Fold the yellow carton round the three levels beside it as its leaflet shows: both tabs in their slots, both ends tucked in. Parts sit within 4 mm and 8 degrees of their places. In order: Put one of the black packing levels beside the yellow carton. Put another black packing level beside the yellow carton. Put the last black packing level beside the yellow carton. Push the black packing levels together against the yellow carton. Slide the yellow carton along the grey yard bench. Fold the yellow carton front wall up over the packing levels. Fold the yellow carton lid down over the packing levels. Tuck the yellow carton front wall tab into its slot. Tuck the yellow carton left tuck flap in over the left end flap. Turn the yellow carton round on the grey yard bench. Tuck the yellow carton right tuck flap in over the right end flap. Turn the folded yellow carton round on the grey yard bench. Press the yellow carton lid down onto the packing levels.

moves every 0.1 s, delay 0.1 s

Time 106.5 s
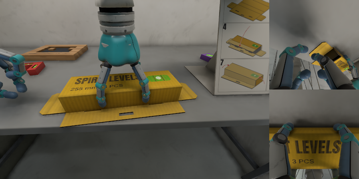C537 R493539302499600505580504440118t500435624i563500624m500567623r434500623e559466322 L438535294545589507486500599006t500500623i527500623m500480591r481500591e371480232 E479536

R500475500m498445495 L503510500
R500477499i452501497m498445495 L502502500
R500486499i452501497m497445495r555501495
R500494499i452501497m497445495r555501495
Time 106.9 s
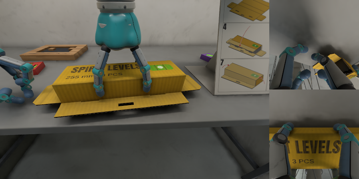C537 R493531302499600506580504440118t500435624i563500624m500567623r434500623e560461322 L439539294545589506486501599006t500500623i527500623m500480591r481500591e372483233 E479536

Rt499533502i452501497m497445495r555501495
Rt499533502i452501497m497445495r555501495
Rt499533502i452501497m497445495r555501495 L502499499
Rt499533502i452501497m496445495r555501495 L510500500501500500500
Rt499533502i452501497m496445495r555501495 L519501501
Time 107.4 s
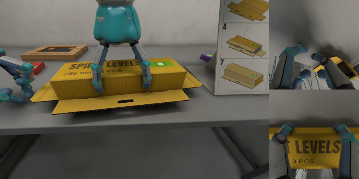C537 R493530302499600506580504440118t500435624i563500624m500566623r434500623e560460322 L439539294545589506485501599006t500500623i527500623m500480591r481500591e372483234 E479536

Rt499532502i452501497m496445495r555501495 L521500501
R501499499t499532502i452501497m496445495r555501495 L518499501
R500505499t499532502i452501497m495445495r555501495 L511499500
R498511499t499532502i452502497m495445495r555501495 L507497499500500499500
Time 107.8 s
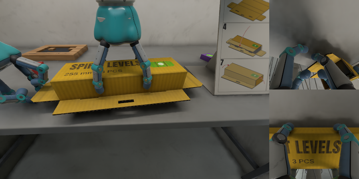C537 R493530302500600506580504440118t500435624i563500624m500567623r434500623e560460322 L447540295544589507485500599006t500500623i527500623m500480591r481500591e375484238 E479536

R497513499t499532502i452502497m495444495r555502495 L506497499
R497513499t499532502i452502497m495445495r555502495 L505497499
R498513498t499532502i453502497m495445495r555502495 L504497499
R499512499t499532502i453502497m495445495r555502495 L504496499
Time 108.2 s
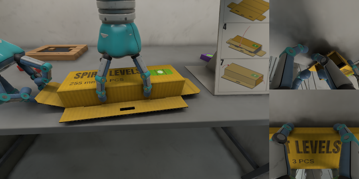C537 R493536302500600506580504440118t500435624i563500624m500566623r434500623e559464322 L448539296545589507485500599005t500499623i527500623m500480591r481500591e376484238 E479536

R500507499t499532502i453502497m495445495r555502495 L507492500
Rt499532502i453502497m495445495r555502495 L511488501
Rt499532502i454502497m494445495r555502495 L513486501
Rt499532502i454502497m494445495r555502495 L512488501
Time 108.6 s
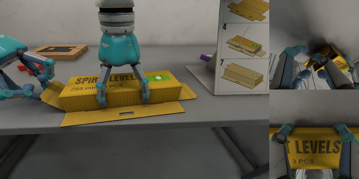C537 R493539302499600505580504440118t500435624i563500624m500566623r434500623e559466322 L451537296545589507485500599006t500500623i527500623m500480591r481500591e377483240 E479536

Rt499532503i454502498m494445495r555502495 L508492501
Rt499532503i454502498m494445495r555502495
Rt499532502i454502498m494445495r555502495
Rt499532502i455502498m494445495r555502495
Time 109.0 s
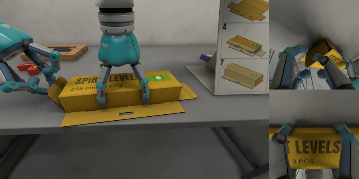C537 R493539302499600505580504440118t500435624i563500624m500566623r434500623e559466322 L455534296545589507485500599006t500500623i527500623m500480591r481500591e379482243 E479536

Rt499532502i455502498m494445495r555502495 L501498499
Rt499532502i455502498m494445495r555502495 L506496500
Rt499531502i455502498m494445495r555502495 L511494501
Rt499531502i455502498m493445495r555502495 L513493501
Rt499531502i455503498m493445495r555502495 L512493501
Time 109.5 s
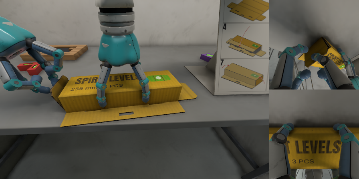C537 R493539302499600505580504440118t500435624i563500624m500566623r434500623e559466322 L457533297545589507485500599006t500500623i527500623m500480591r481500591e380481244 E479536

Rt499531503i455503499m493445495r555502495 L512494501
Rt499531503i455503499m493445495r555503495 L513495501
Rt499531503i456503499m493444495r555503495 L513497500
Rt499531503i456503499m493443494r555503495 L513498500
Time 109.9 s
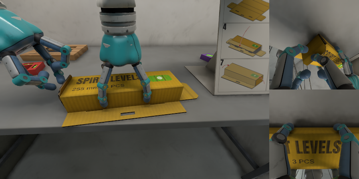C537 R494539302500600505580503440118t500435624i563500624m500566623r434500623e560466322 L460531298544590507485500599004t500498622i527500623m500480591r481500591e382481247 E479536

Rt499531503i456503499m493442494r555503495
Rt499531503i456503499m493442494r555503495 L510499499
Rt498531503i456503499m493443494r555503495
Rt498531503i456503499m493444495r555503495
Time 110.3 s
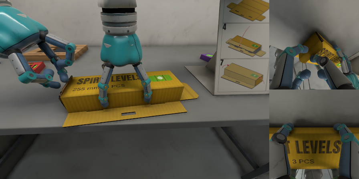C537 R494540302499600505580503440118t500435624i563500624m500566623r434500623e560466322 L463530298545589507485500599001t500495620i527500623m500480591r481500591e383481248 E479536

Rt498531503i456503499m492443494r555503495
Rt498531503i456503499m492443494r555503495
Rt498531503i457503499m492443494r555503495
Rt498531503i457503499m492443494r555503495
Rt498531503i457503499m492443494r555503495 L504503498
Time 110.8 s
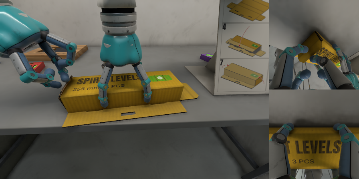C537 R494540302500600505580503440118t500435624i563500624m500566623r434500623e560466322 L463530298545589507485500599001t500495620i527500623m500480591r481500591e383481248 E479536

Rt498531503i457503499m492443494r555503495 L507504498
Rt498531503i457503499m492443494r555503495 L507505498
Rt498531503i457503499m492444495r555503495 L502502499i499500500
Rt498531503i458503499m492444495r555503495 L500501499i499500499
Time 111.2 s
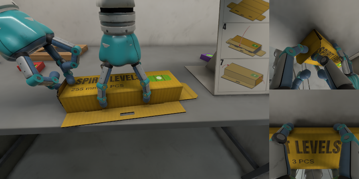C537 R493539302500600505580503441118t500435624i563500624m500566623r434500623e559466322 L465532298545589507485500599006t500500623i527500623m500480591r481500591e384481249 E479536

Rt498531503i458503499m492444494r555503495
Rt498531503i458503499m491444494r555503495 Li499500500
Rt498531503i458503500m491444495r555503495 Li500500501
Rt498531503i458504500m491444495r555503495 L499499499i501500502
Rt498531503i458504500m491444495r555503495 L495496499i501500502
Rt498531503i458504500m491444495r555503495 L490493498i502500502
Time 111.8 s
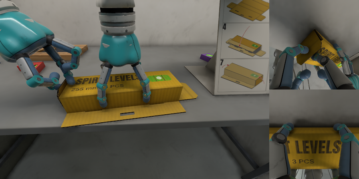C537 R493539302500600505580503441118t500435624i563500624m500566623r434500623e559466322 L465532297545589507485500599006t500500623i526500623m500480591r481500591e384481249 E479536

Rt498530503i459504500m491444495r555503495 L486491497
Rt498530503i459504500m491444495r555503495 L483493497i498500499
Rt498530503i459504500m491444495r555503495 L479495496501500497500i497500498
Rt498530503i459504500m491444494r555503495 L475498495501499494500
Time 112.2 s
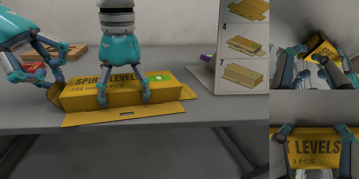C537 R493539302499600505580503441118t500435624i563500624m500566623r434500623e559466322 L459529297545589507485500599006t500500623i528500625m500480591r481500591e380480245 E479536

Rt498530503i459504500m490444495r555503495 L474502495501499494500i499500499
Rt498530503i459504500m490444494r555504495 L477505496501500496500
Rt498530503i460504500m490444494r555504495 L486504498i501500500
Rt498530503i460504500m490444495r555504495 L495500499500500499500
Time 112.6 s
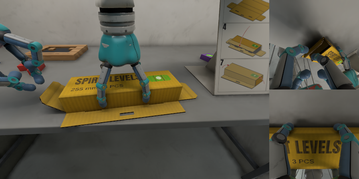C537 R493539302499600505580503441118t500435624i563500624m500566623r434500623e559466322 L449530295552585508485500599006t500500623i526500623m500480591r481500591e374482236 E479536

Rt498530503i460504500m490444494r555504495
Rt498530503i460504500m490444494r555504495 L500499500
Rt498530503i460504500m490444494r555504495 L501500500
Rt498530503i460504500m490444494r555504495 L505503500500500499500
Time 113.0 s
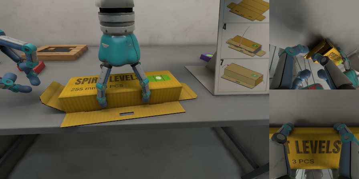C537 R493539302500600505580503441118t500435624i563500624m500566623r434500623e559466322 L447531295552585509484500599006t500500623i527500623m500480591r481500591e373482235 E479536

Rt498530503i461504500m490444494r555504495 L508507500500500498500
Rt498530503i461504500m490444494r555504495 L507507500
Rt498530503i461504500m490444494r555504495 L505505500
Rt498530503i461504500m489444494r555504495 L505504500501500499500
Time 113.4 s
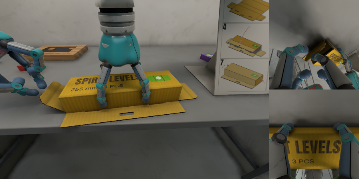C537 R493539302499600505580503441118t500435624i563500624m500566623r434500623e559466322 L450533295554584508485500599006t500500623i527500623m500480591r481500591e374485236 E479536

Rt498530503i461504500m489444494r555504495 L506505500501500498500
Rt498530503i461504501m489443494r555504495 L508505499500500498500
Rt498530503i461504501m489443494r555504495 L510505498500501497500
Rt498530503i461504501m489443494r555504495 L511504498500501495500
